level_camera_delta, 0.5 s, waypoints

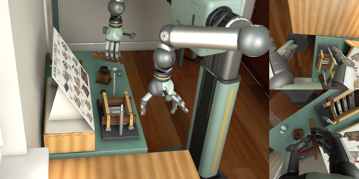R -46 847 1576, -1 100 -5, -26 -5 -96, 9, tips 0 -14 145, 23 11 147, 0 12 146, -23 13 146. L 142 854 1163, 0 100 0, -99 0 -17, 96, tips 0 58 145, 23 -102 129, 0 -56 147, -23 -102 129. Base. Camera 1078, 3 55 84, 100 -6 0

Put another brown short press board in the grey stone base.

R537505392498456501491t500515493i500492496m500493497r500493497 L501500500500500500501t500501500i500500500m500500500r500500500 B500500500
